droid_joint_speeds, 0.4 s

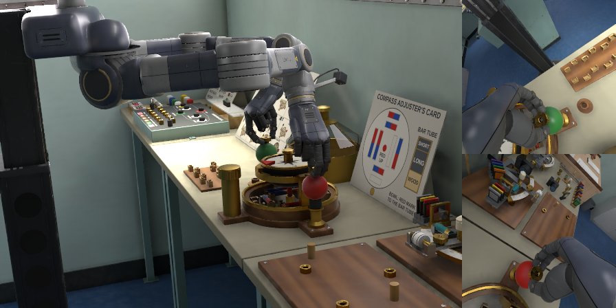R joints 40 96 -97 88 79 -103 138, 500 -254 153, 0 20 -98, -3 -98 -20, 22, tips 15 28 125, 24 65 125, 6 65 126, -10 43 56, -22 42 51. L joints 12 89 -88 58 109 -105 -125, 494 62 153, 20 1 -98, 97 10 20, 21, tips 16 -28 125, 24 -64 125, 6 -65 126, -10 -43 56, -22 -42 51. Torso joints 613. Base. Camera -53 -1599 588, 25 93 -26, 96 -28 -6

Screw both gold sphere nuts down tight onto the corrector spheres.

[0.22, 0.08, -0.05, 0.31, -0.22, 0.43, -0.96, 0.68, 0.000, -0.020, 0.002, 0.002, 0.019, 0.002, 0.000, 0.018, 0.002, 0.000, 0.000, 0.000, 0.000, 0.000, 0.000, 0.23, -0.05, 0.06, 0.18, 0.10, 0.38, 1.01, 0.69, 0.001, 0.024, 0.003, 0.002, -0.018, 0.002, 0.000, -0.019, 0.002, 0.000, 0.000, 0.000, 0.000, 0.000, 0.000, -0.001, 0.000, 0.000, 0.000]
